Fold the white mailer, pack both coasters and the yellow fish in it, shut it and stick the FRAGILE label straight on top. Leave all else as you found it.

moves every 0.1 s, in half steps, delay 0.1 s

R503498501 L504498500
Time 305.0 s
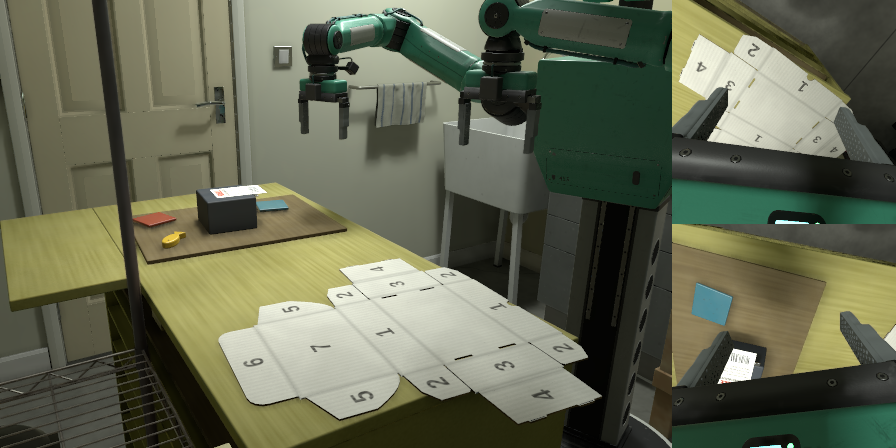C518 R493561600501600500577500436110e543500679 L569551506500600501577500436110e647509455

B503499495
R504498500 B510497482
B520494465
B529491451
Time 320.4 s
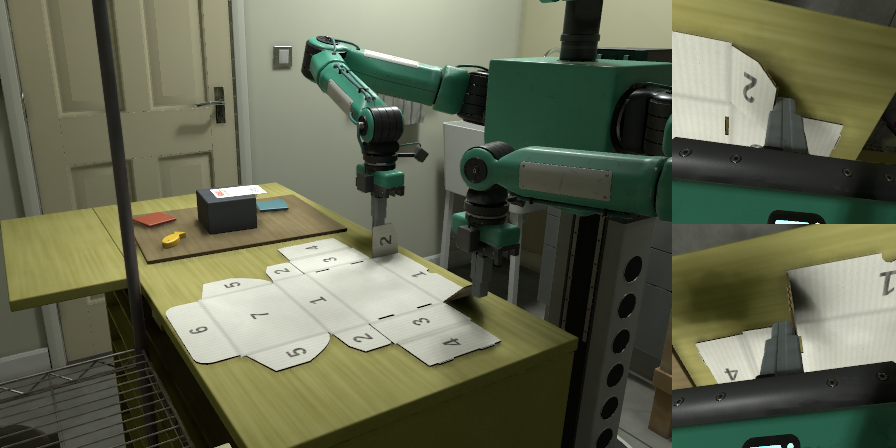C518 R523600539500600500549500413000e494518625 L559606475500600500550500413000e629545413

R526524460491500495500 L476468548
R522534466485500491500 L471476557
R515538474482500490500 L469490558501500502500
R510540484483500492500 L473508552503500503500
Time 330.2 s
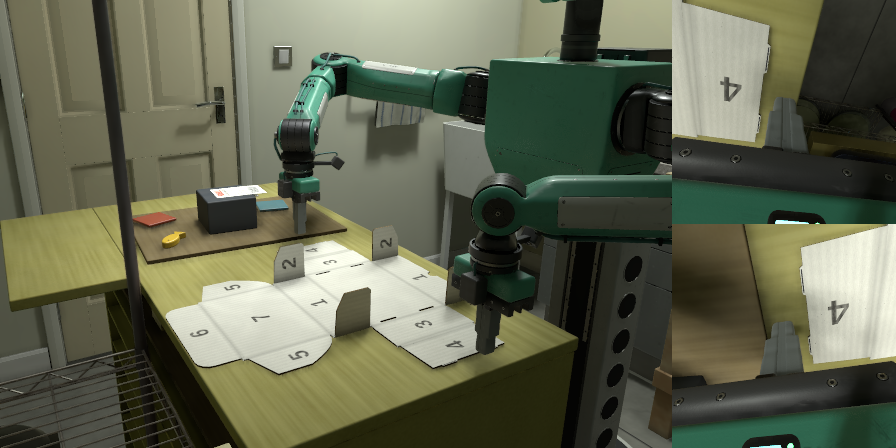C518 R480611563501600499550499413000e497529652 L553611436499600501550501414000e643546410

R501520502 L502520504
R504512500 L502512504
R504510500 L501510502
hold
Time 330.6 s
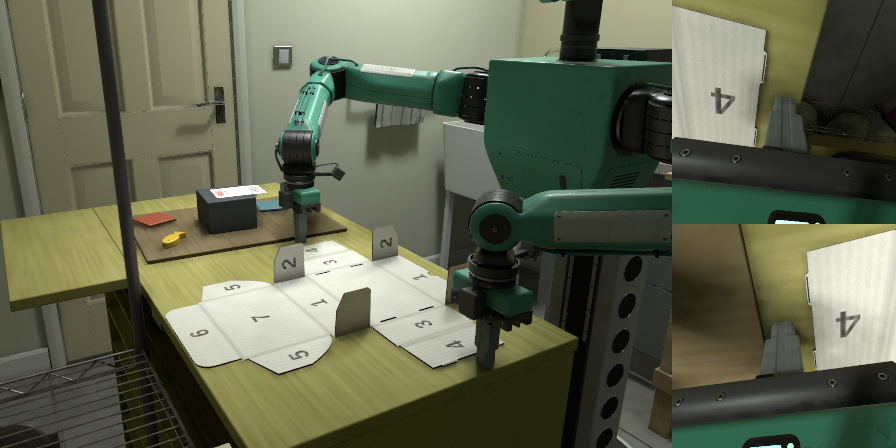C518 R480615563500600499549499413000e497531651 L553616436500600500550500414000e642549411

R502504499502500499500
hold
hold
R507502486 L496502511
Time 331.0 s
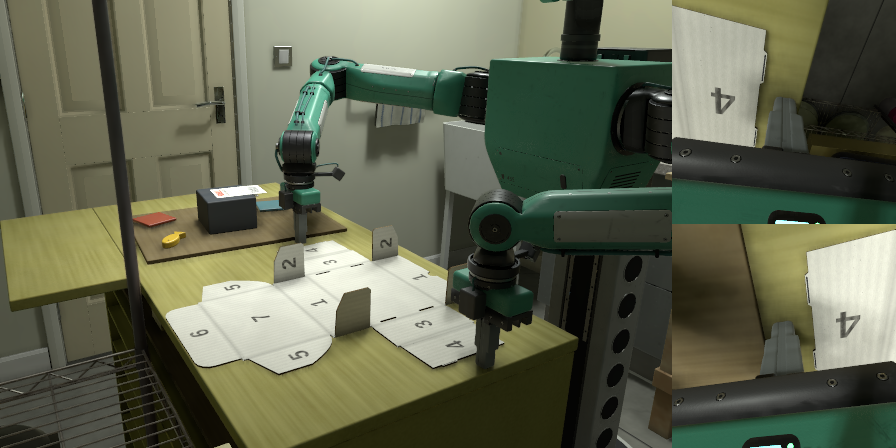C518 R480615563500600500549500413000e496531650 L553616436500600500550500414000e642549411

R513498475 L491500519
R516498471e491496471 L486498524
R514496478e494492476 L488498523
R511484486 L492486517
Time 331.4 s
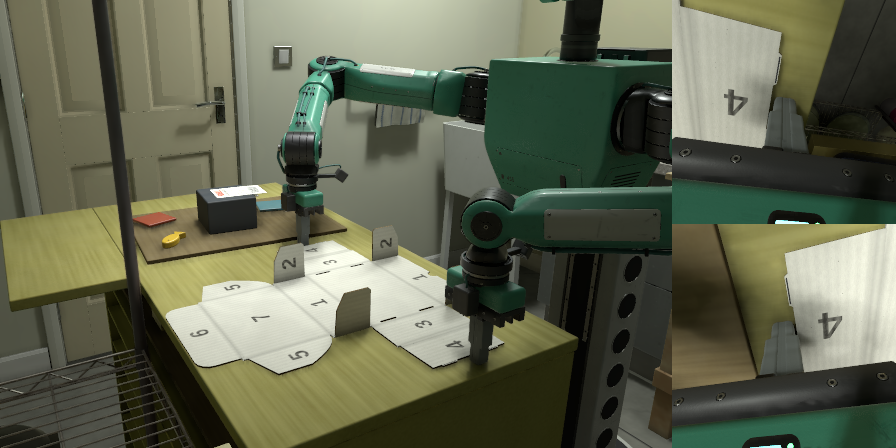C518 R482615559500600501550500413000e495531647 L551616439500600500550500414000e640549411

R507470492 L497472512
R510454489 L493454519
R514448483 L491446524
R514452478 L489450525
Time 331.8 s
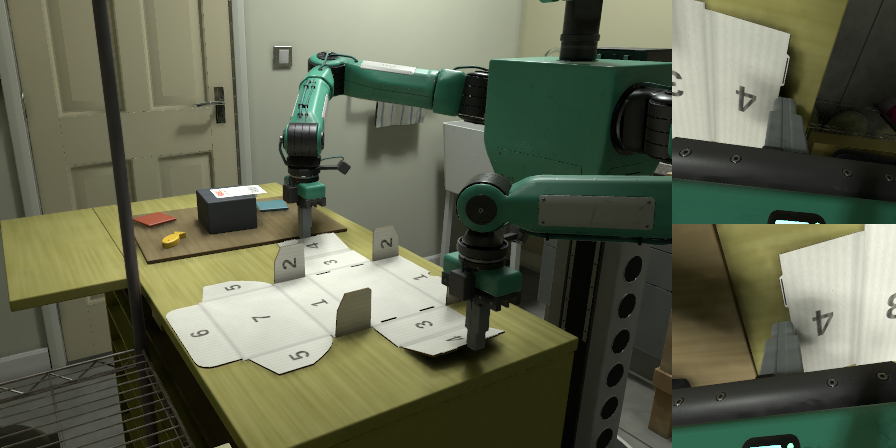C518 R483609557500600501549501413000e495528645 L550610441501600499550499414000e638547411

R512466482 L489466520
R500498500 L500500500
R491532519e501512513 L512530482
R489550525 L514548478
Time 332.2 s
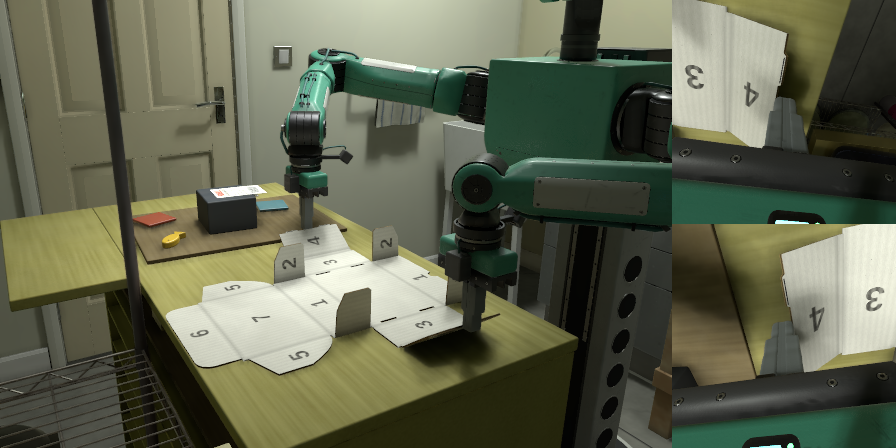C518 R484605556500600501549501413000e495526645 L549606442500600500550500414000e636545411

R494548516 L509548487
R503536501 L503534501
R508518488 L495518513
R510496484 L491496519
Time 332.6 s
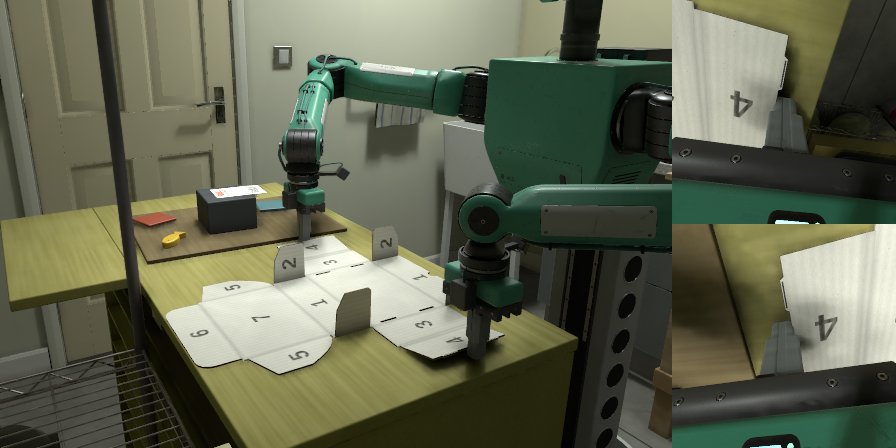C518 R483614558500600501549500413000e495530646 L551615440500600500550500414000e639549411

R513478481 L488480523
R517464475 L486466528
R522454466 L481456537
R528446455e496474467 L476446548
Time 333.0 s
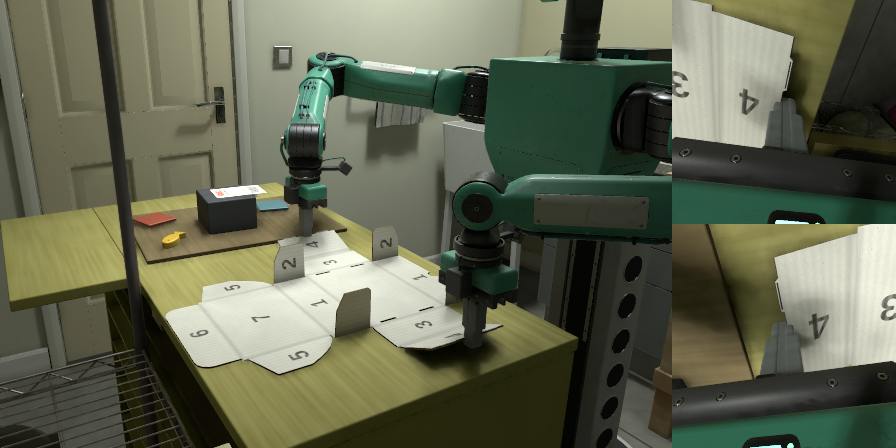C518 R484609556500600502549502413000e495528644 L549610442501600499550498414000e637548411

R534440443e496470456 L469442558e454476510
R539444434e494472448 L464444567
R541446431e495470441 L461444570
R544450428 L459450575
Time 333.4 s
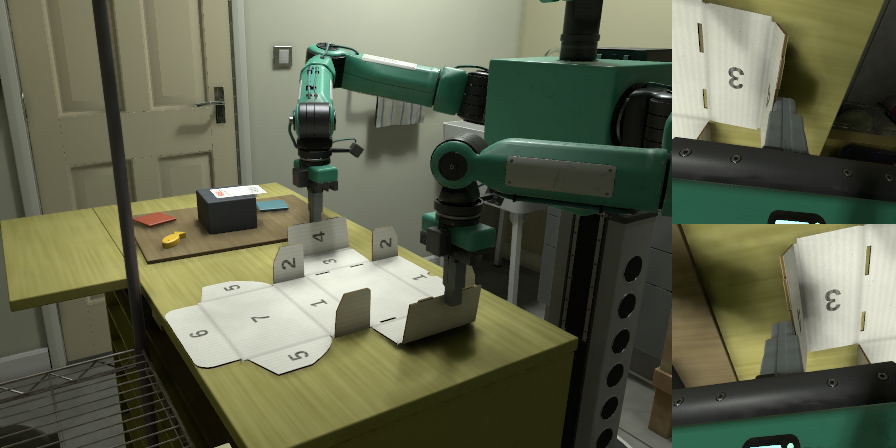C518 R490597544500600501549501413000e494522636 L542598454500600500550500413000e628543413

R546462427 L460462577
R546478427 L460478577
R545492429 L461492574
R538504437e501498429 L465504564
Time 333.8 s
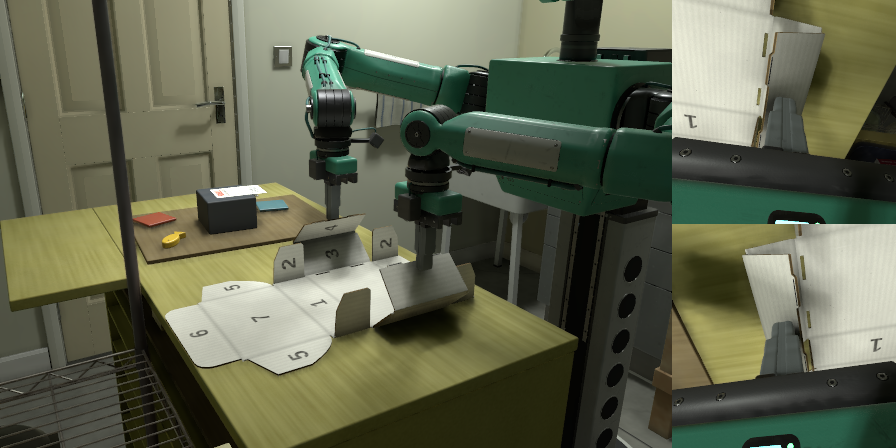C518 R500590528500600501549500413000e493517621 L533591470500600500550500414000e613540418

R528508455 L475506546
R505498496 L499500507
R482490539 L522490466
R462488572 L542488433
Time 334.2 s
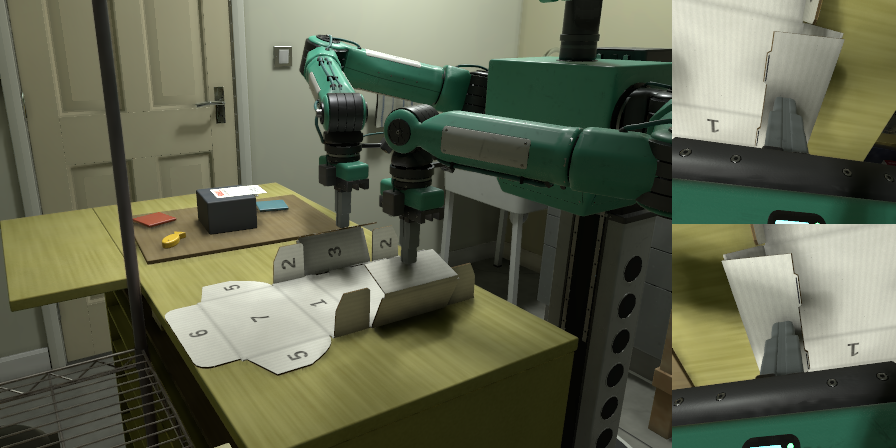C518 R503591523500600501549500413000e494517612 L530592475500600500550500414000e605540422

R453492587e502502587 L553492417
R451496590 L555498412
R454496584 L550496416e574498475
R464486571 L540484434
